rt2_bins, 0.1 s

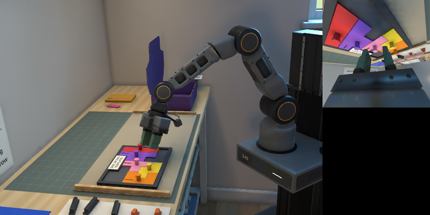R 580 -104 903, 42 11 -90, -25 97 0, 33. Base. Camera 1067 900 1451, -45 -82 -35, -87 49 -6

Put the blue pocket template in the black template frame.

0 121 117 128 128 128 112 166 128 128 128
